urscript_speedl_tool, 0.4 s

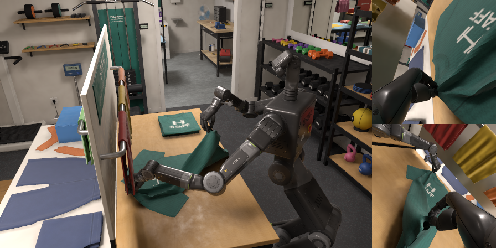R 101 796 1525, 0 100 0, -87 0 -49, 0, tips 15 38 125, 21 51 126, 8 51 126, -12 47 122, -27 49 110. L -296 981 1221, -35 92 -15, 49 5 -87, 0, tips 14 -47 124, 22 -57 127, 3 -46 125, -12 -47 122, -28 -49 110. Base. Camera 1837, -2 44 90, 100 3 0

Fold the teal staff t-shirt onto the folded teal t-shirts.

speedl(in_tool([-0.050, -0.049, -0.029, -0.04, -0.08, -0.05]), a=5) # right
rq_move(255) # right
set_thumb([0.000, 0.000, 0.000]) # right
set_index([0.000, 0.000, 0.000]) # right
set_middle([0.000, 0.000, 0.000]) # right
set_ring([0.000, 0.000, 0.000]) # right
set_little([0.000, 0.000, 0.000]) # right
speedl(in_tool([0.012, 0.000, -0.072, 0.03, 0.05, -0.14]), a=5) # left
rq_move(255) # left
set_thumb([0.000, 0.000, 0.000]) # left
set_index([0.000, 0.000, 0.000]) # left
set_middle([0.000, 0.000, 0.000]) # left
set_ring([0.000, 0.000, 0.000]) # left
set_little([0.000, 0.000, 0.000]) # left
set_base([0.000, 0.000, 0.000])
